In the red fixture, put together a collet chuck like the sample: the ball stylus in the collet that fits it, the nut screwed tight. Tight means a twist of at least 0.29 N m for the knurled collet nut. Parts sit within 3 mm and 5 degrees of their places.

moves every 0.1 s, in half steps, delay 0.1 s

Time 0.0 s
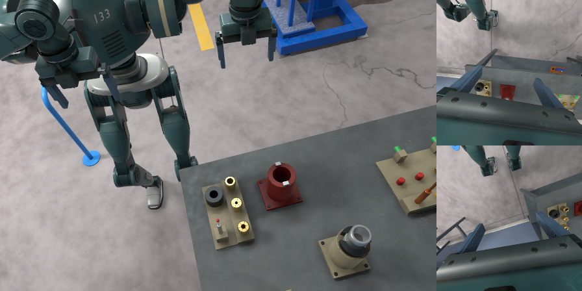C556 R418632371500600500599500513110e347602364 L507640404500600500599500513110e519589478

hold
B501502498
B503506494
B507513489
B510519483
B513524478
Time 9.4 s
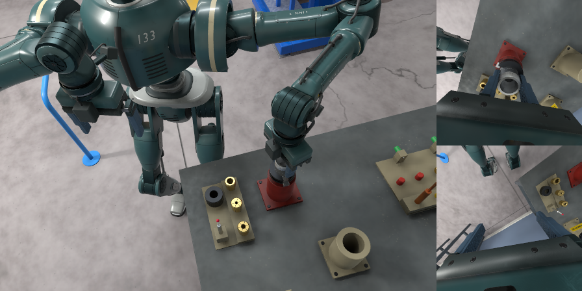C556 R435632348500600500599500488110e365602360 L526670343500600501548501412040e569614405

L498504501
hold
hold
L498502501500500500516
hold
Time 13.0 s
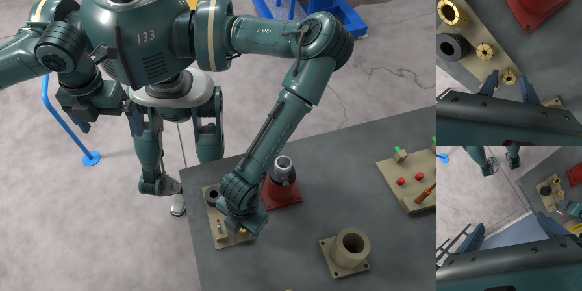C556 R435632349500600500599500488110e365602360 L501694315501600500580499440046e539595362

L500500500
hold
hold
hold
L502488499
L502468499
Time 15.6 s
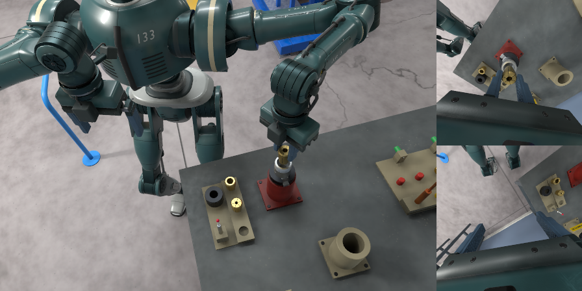C556 R435632349500600500599500488110e365602360 L526654344501600500570499428030e568611405

L500536500e499490507
L498528501e498488505
L498520501
L500510500
L500504500
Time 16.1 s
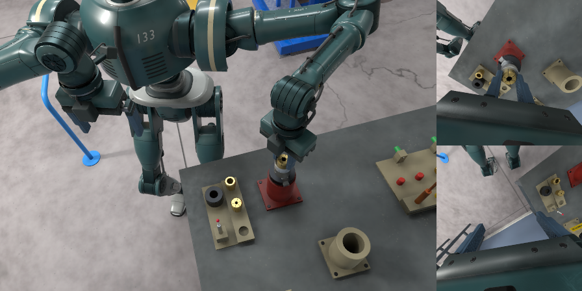C556 R435632349500600500599500488110e365602360 L526663343500600500570500428030e568612405

hold
hold
L500504500500502500516
hold
L499500498
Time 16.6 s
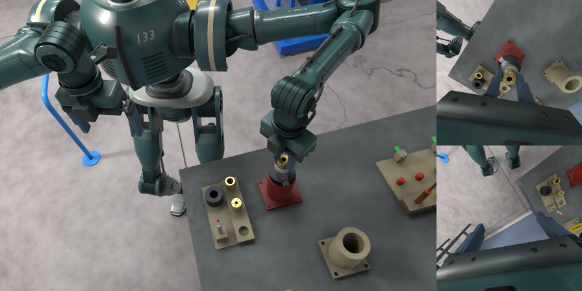C556 R435632349500600500599500488110e365602360 L526663343500600500569500428040e568612405

L500494500
L500484500
L496476497
L485478488e489468483
L472482476500502500500
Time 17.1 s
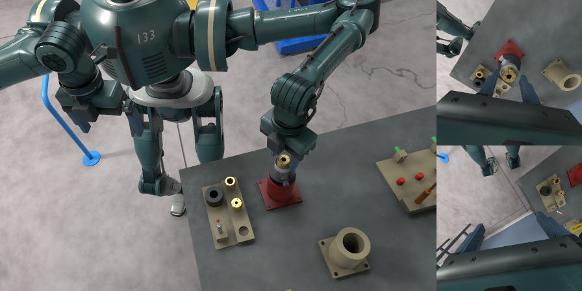C556 R435632349500600500599500488110e365602360 L525660343500600500569500427046e568611405

L451490462500506500500
L434500451501508502500
L425510442501510502500
L420518438500512500500
L420524438498512501500
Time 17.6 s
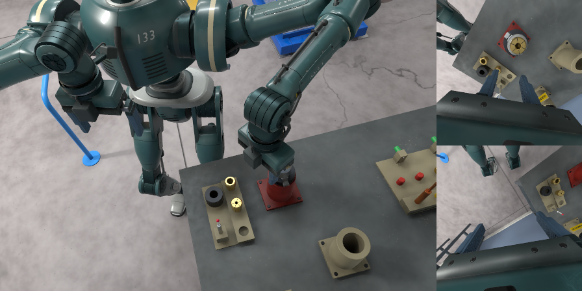C556 R435632349500600500599500488110e365602360 L509659330500600501564500423046e552588385

L422528441498510501500
L428534443499510503500
L431542446499510503500e442510427
L448542457498508501500e457518443
L471536474
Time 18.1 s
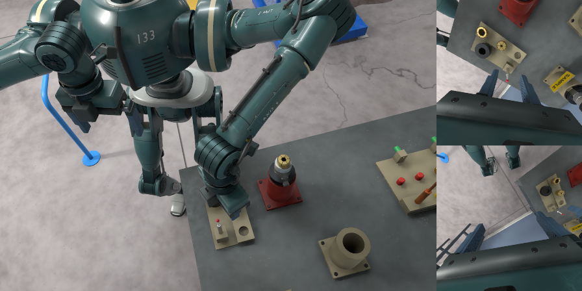C556 R435632349500600500599500488110e365602360 L489669315500600501556501417046e535587365

L489524488
hold
hold
hold
L500520500498502501483
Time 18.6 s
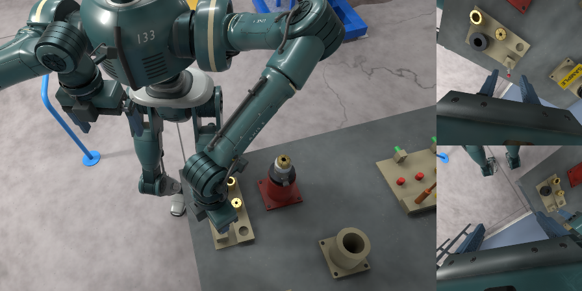C556 R435632349500600500599500488110e365602360 L487673313500600500555500417046e534588363

L498542501
L498556501
L500562500
L500556500
L500542500
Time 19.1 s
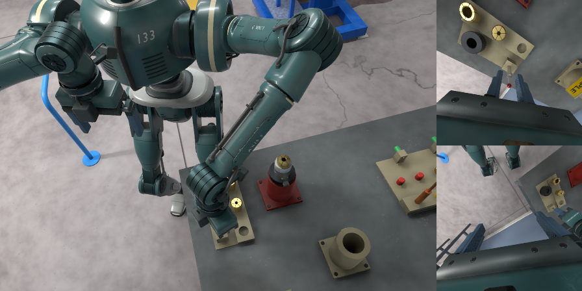C556 R435632349500600500599500488110e365602360 L487684313500600500554500416029e533592360

L500522500
L500508500
hold
hold
L500500500500500500472
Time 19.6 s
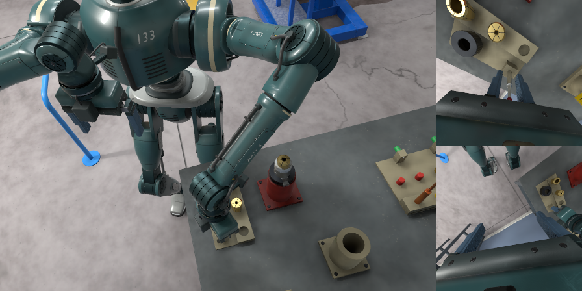C556 R435632349500600500599500488110e365602360 L487690313500600500554500416029e532595358

hold
hold
hold
hold
hold
L500496500
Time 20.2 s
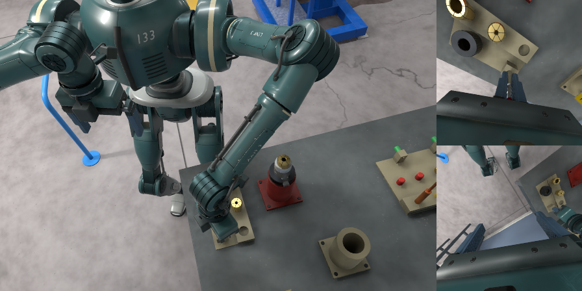C556 R435632349500600500599500488110e365602360 L487690313500600500554500416009e532595358

L500476500
L500454500
L504440503
L508432507
L523424518
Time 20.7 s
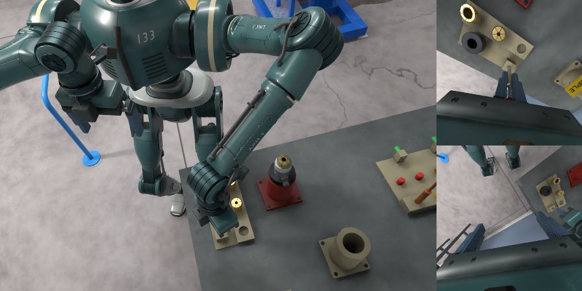C556 R435632349500600500599500488110e365602360 L487678314500600499554500416009e535590363

L538418530
L552420540502502499500
L561426547
L567434551502502499500
L571440553
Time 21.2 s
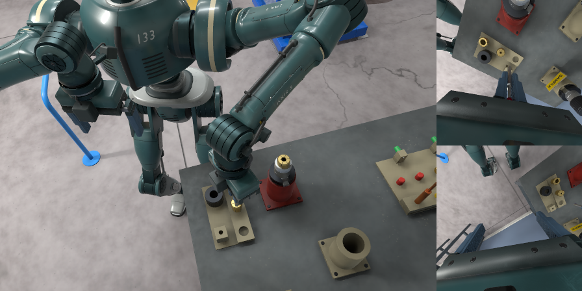C556 R435632349500600500599500488110e365602360 L499659323500600499553500415009e546587377

L574446556502502499500
L577454557
L577464557501502497500
L573474554
L555490541
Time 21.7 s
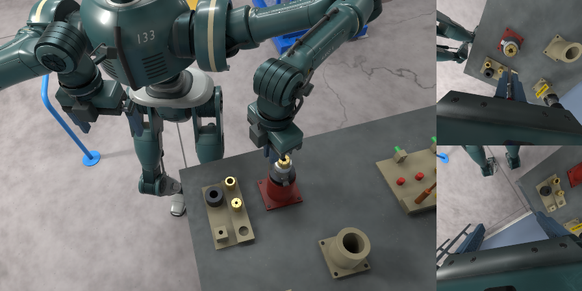C556 R435632349500600500599500488110e365602360 L519646338499600499552500414009e562599397

L534506527502500499500
L518508513
hold
hold
hold
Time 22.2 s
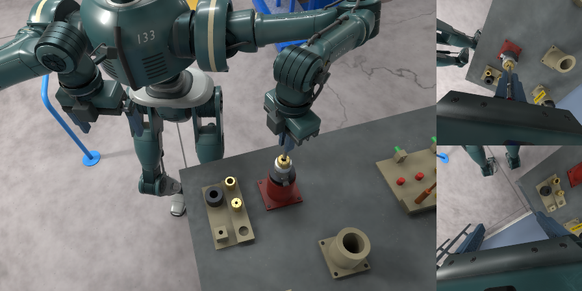C556 R435632349500600500599500488110e365602360 L526646343500600500552500414009e568613402

L499506498
L497510499
L498512501
L500514500
L500524500
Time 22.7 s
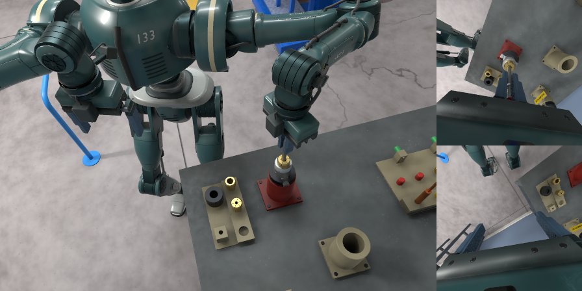C556 R435632349500600500599500488110e365602360 L526648343500600500552500414009e568614402

L500534500
L499538498
L499536498
L500530500
L500522500
